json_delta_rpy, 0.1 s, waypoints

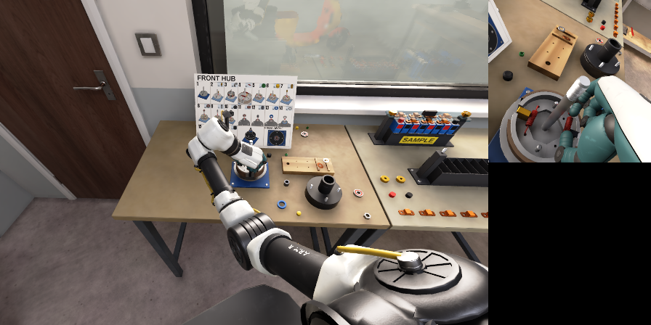R 521 -301 80, 17 -11 -98, -53 -85 0, 12, tips 17 27 107, 18 64 107, 6 44 68, -10 41 61, -21 40 55. Base. Head -27 46. Camera 69 -40 653, 61 -31 -73, -45 -89 0

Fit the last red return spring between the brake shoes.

{"arm": {"position": {"x": 1.3, "y": 0.6, "z": -9.2}, "rotation": {"roll": 0.2, "pitch": 0.1, "yaw": 0.9}, "grip": 0.10, "thumb": {"thumb_x": -0.4, "thumb_y": 0.7, "thumb_z": -1.3}, "index": {"index_x": 0.1, "index_y": -2.7, "index_z": -1.3}, "middle": {"middle_x": 0.0, "middle_y": 0.0, "middle_z": 0.1}, "ring": {"ring_x": -0.1, "ring_y": 0.0, "ring_z": 0.1}, "little": {"little_x": -0.4, "little_y": -0.1, "little_z": -0.8}}, "base": {"forward": 0.0, "left": -0.1, "turn_left": 0.0}, "head": {"pan": -0.2, "tilt": 0.0}}
